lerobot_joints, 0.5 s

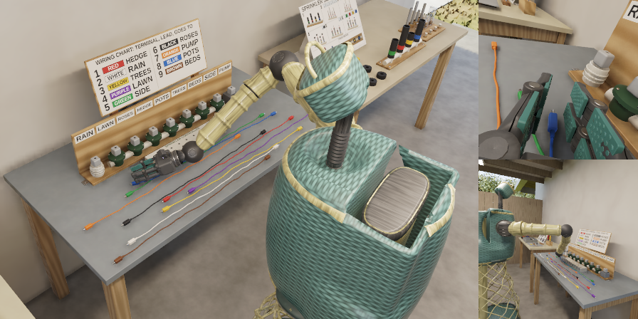R joints 96 37 49 106 129 -25 -36, 813 -5 62, 60 73 -31, 77 -64 0, 28. Torso joints 679. Base. Camera -267 944 1355, 41 -64 -65, -82 -58 5
{"j1.pos": 95.8, "j2.pos": 37.3, "j3.pos": 49.2, "j4.pos": 105.6, "j5.pos": 128.7, "j6.pos": -24.8, "j7.pos": -36.1, "grip.pos": 25, "t1.pos": 679.1, "forward.pos": 0.0, "left.pos": 0.0, "turn_left.pos": 0.0}

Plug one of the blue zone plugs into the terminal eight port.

{"j1.pos": 95.8, "j2.pos": 37.1, "j3.pos": 49.1, "j4.pos": 105.5, "j5.pos": 129.0, "j6.pos": -25.0, "j7.pos": -36.3, "grip.pos": 25, "t1.pos": 679.1, "forward.pos": 0.0, "left.pos": 0.0, "turn_left.pos": 0.0}
